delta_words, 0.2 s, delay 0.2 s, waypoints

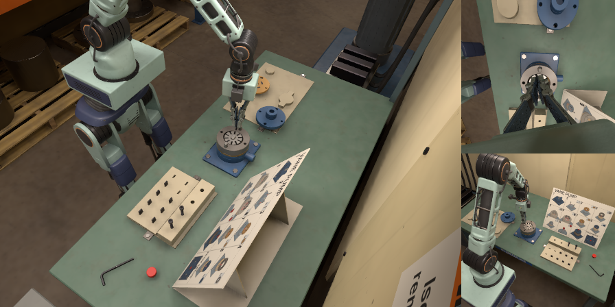R 57 790 768, 0 100 0, 97 0 -24, 3. Base. Camera 924, 3 78 62, 100 -4 0

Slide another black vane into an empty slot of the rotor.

R left 1 near 2 tipaway 0 close 3 B499500500
